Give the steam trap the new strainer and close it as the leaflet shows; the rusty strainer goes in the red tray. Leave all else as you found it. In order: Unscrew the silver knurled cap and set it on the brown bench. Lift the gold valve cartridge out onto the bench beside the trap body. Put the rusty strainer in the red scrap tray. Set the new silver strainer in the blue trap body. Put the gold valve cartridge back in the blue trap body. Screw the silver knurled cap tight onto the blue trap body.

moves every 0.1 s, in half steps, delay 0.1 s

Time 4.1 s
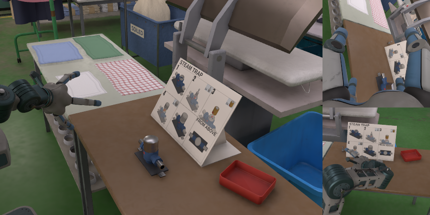C529 R423635507528549583596495471160t500407658i593500658m500593658r407500658e349583459

hold
R500494500
R500480500e500482500
R500464500e500464500
R500454500e500454500
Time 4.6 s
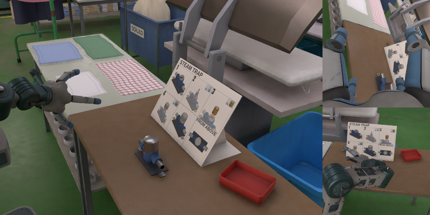C529 R423632507528549583596495471160t500407658i593500658m500593658r407500658e349581459

R500450500e498456501
R500452500e498458501
R500460500e500458500
R500474500e502462499
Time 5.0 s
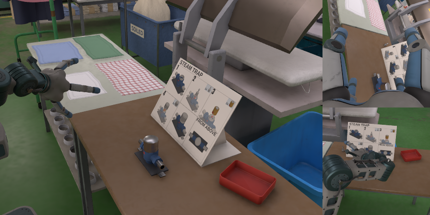C529 R423622507528549583596495471160t500407658i593500658m500593658r407500658e348572459

hold
hold
hold
hold
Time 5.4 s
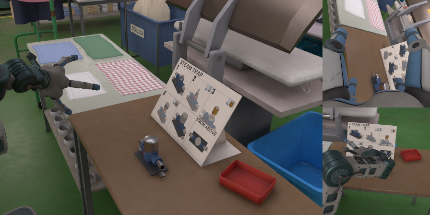C529 R423620507528549583596495471160t500407658i593500658m500593658r407500658e349567459

hold
B500500498
B500500491
B500500478
B500500465
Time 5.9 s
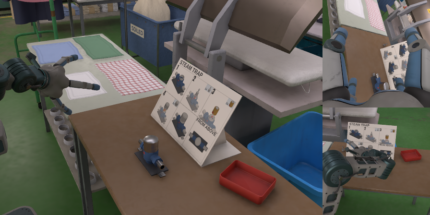C529 R423620506529549582595495470160t500407658i593500658m500593658r407500658e348567459

B500500454
R499500498 B500500445
B500500436
B500500430
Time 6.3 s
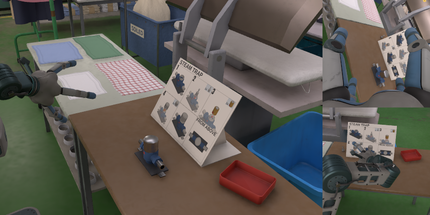C529 R423620491539549578590495458160t500407658i593500658m500593658r407500658e343567454

B500500427
B500500425
B500500424
B500500426
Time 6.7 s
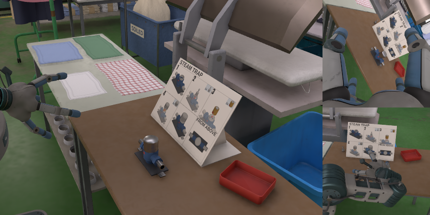C529 R418620467555549567579495439160t500407658i593500658m500593658r407500658e332567448

B500500431
B500500438
B500500447
B500500457
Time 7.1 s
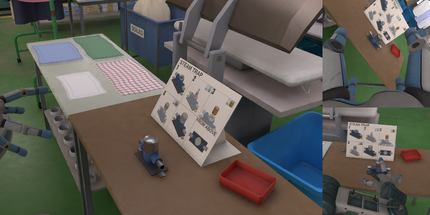C529 R409620445568549554564495424160t500407658i593500658m500593658r407500658e320567445

B500500468
B500500480
R502500501 B501500492
B509500499
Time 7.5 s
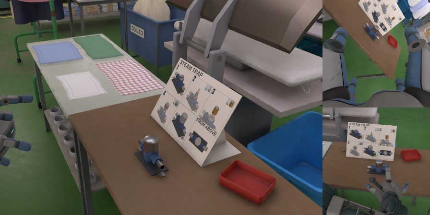C529 R402620435574549547556495417160t500407658i593500658m500593658r407500658e315567444

B522500501
B537500501
B548500501
B554500500
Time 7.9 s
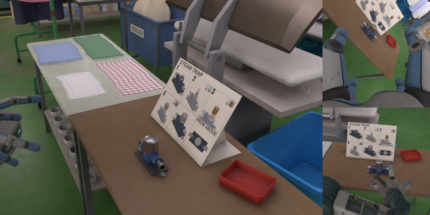C529 R411620435574549546556495417160t500407658i593500658m500593658r407500658e324567445

B555500500
B551500500
B541500500
B528500500
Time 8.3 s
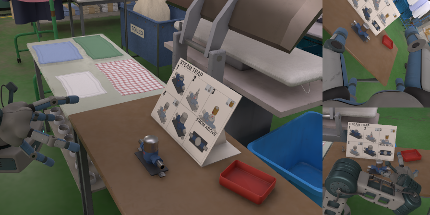C529 R436620436574549547556495417160t500407658i593500658m500593658r407500658e347567445

B513500500
hold
hold
hold
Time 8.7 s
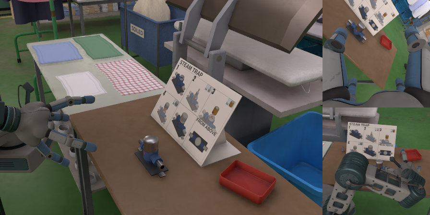C529 R443620436574549547556495417160t500407658i593500658m500593658r407500658e355567445

R502500501
hold
hold
hold
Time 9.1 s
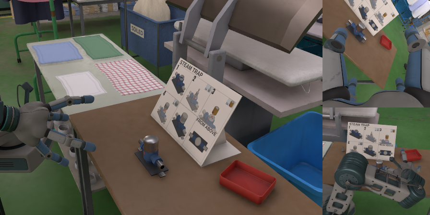C529 R442620436574549547556495417160t500407658i593500658m500593658r407500658e355567445

R515506517503506510500t500511500i490500500m500490500r510500500
R528514536504514522500t500512500i488500500m500488500r512500500
R544522554508524535500t500511500i489500500m500489500r511500500
R550526563508534545500t500510499i490500499m500490499r510500499
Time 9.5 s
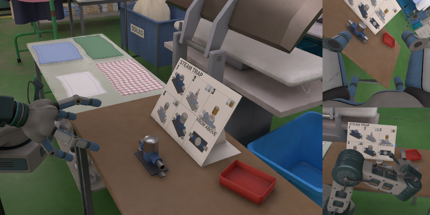C529 R447622440571556543550503413147t500417658i584500658m500584658r416500658e355566449

R553526564509540549500t500511500i489500500m500489500r511500500
R550524563509544549500t500511500i489500500m500489500r511500500
R548522562507548548500t500511500i489500500m500489500r511500500
R547522560507548548500t500504500i490500500m500490500r510500500
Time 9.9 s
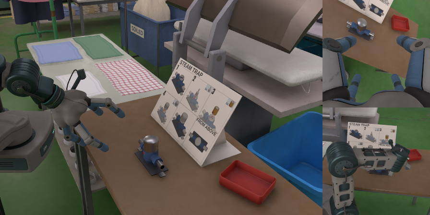C529 R457629453558576529518523404122t500430658i572500658m500572658r428500658e357563459

R550522561504550546500t500504500i496500500m500496500r504500500
R552524561503552543500t500501500i500500499m500500499r500500499
R555526564503554541500t500508500i491500500m500491500r509500500
R556528568500556539500t500502500i498500500m500498500r502500500
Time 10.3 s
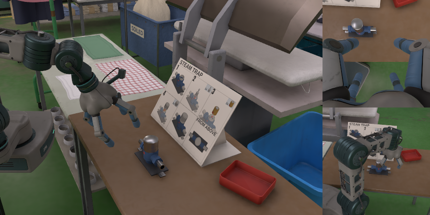C529 R467634466538591515473526407112t500435658i566500657m500566657r434500657e369563459

R564532576498558538500t500507500i488500500m500488500r512500500
R568536583497558536500t500497500i502500500m500502500r498500500
R571540586496552532500
R571546586497544526500t500496500e636536558
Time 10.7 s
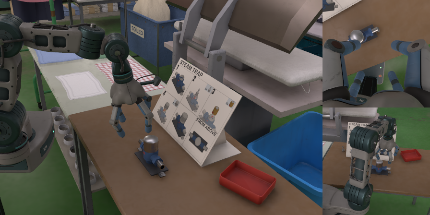C529 R480641482514599503432512428101t500439658i559500658m500559658r441500658e397565465

R565556578497534519500
R552566562498524515500
R534564541500512506500
R516552521501504502500
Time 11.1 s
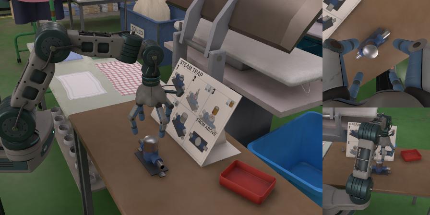C529 R493654497500600500416499446107t500437658i563500658m500563658r437500658e423573476

R503528503
hold
hold
hold
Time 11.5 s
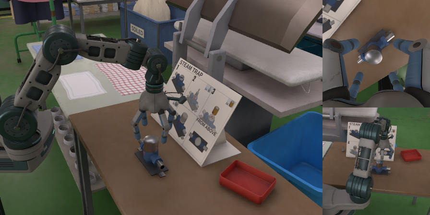C529 R494659498499600500416499446107t500437658i563500658m500563658r437500658e427575478

hold
R491510511t500505500i494500500m500494500r506500500
R482522519t500511500i488500500m500488500r512500500
R485542514t500512500
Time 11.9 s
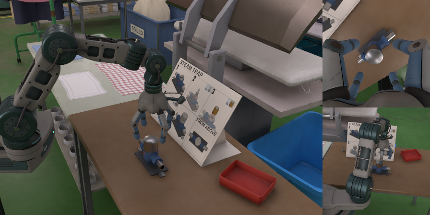C529 R492661499500600500416500446102t500439658i561500658m500561658r439500658e427575479

R495560505t500512500i488500500m500488500r512500500
R500556500t500504499i494500499m500494499r506500499
R500540500t500512497i481500496m500481496r519500496
R498518501t500504499i494500499m500494499r506500499
